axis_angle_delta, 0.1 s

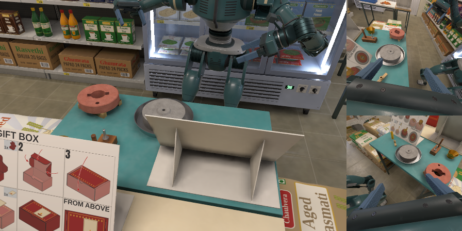R 326 -351 293, 50 55 -66, 83 -53 19, 110. L 504 181 302, 2 -85 -52, -100 0 -4, 110. Base. Camera 1438 246 722, -74 -26 -62, -34 94 0

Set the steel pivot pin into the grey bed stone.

stay
